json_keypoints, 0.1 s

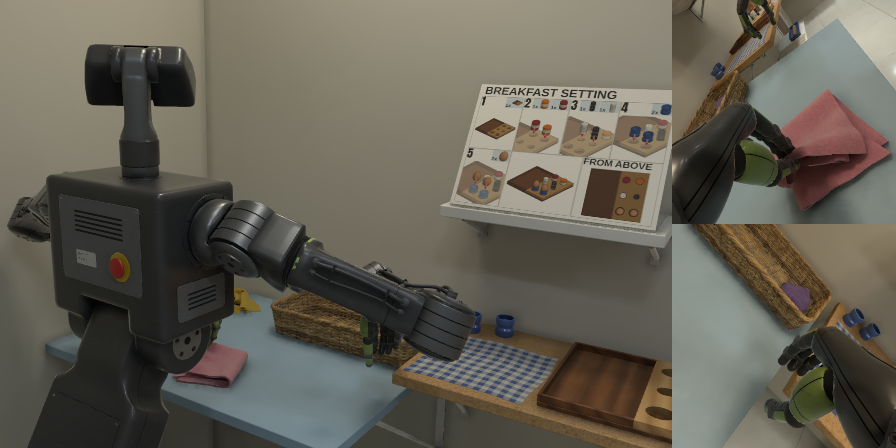R 422 -233 123, 0 1 -100, 96 28 0, 46, tips 15 17 124, 21 77 126, 4 77 125, -12 77 122, -27 79 109. L 366 202 63, 6 -20 -98, -26 94 -20, 0, tips 17 -37 125, 22 -53 126, 7 -51 127, -12 -47 122, -28 -49 110. Base. Camera -708 -872 707, 81 53 -23, 55 -83 2
{"right": {"points": [421.2, -234.0, 243.2, 390.0, -242.4, 123.1, 453.0, -224.3, 123.3], "thumb": [15.1, 16.6, 124.4], "index": [20.7, 77.2, 125.6], "middle": [3.7, 77.1, 125.0], "ring": [-12.1, 77.0, 121.9], "little": [-27.2, 79.3, 109.5]}, "left": {"points": [358.7, 225.9, 180.9, 363.1, 211.9, 61.4, 368.4, 192.7, 65.6], "thumb": [17.4, -36.5, 125.4], "index": [21.7, -52.9, 126.2], "middle": [7.4, -50.9, 127.1], "ring": [-12.5, -46.7, 122.0], "little": [-28.1, -48.5, 109.6]}, "base": [0.0, 0.0, 0.000]}

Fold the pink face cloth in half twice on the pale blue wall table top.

{"right": {"points": [421.0, -234.2, 243.2, 389.6, -242.6, 123.1, 453.1, -224.4, 123.4], "thumb": [15.0, 16.7, 124.4], "index": [20.6, 77.4, 124.7], "middle": [3.7, 77.0, 125.0], "ring": [-12.0, 76.7, 121.7], "little": [-27.1, 79.4, 109.4]}, "left": {"points": [359.8, 219.0, 188.2, 363.4, 206.1, 68.5, 368.6, 187.2, 72.3], "thumb": [20.2, -75.2, 104.9], "index": [18.7, -32.1, 116.0], "middle": [4.8, -37.0, 119.4], "ring": [-12.5, -46.6, 122.0], "little": [-28.0, -48.5, 109.7]}}
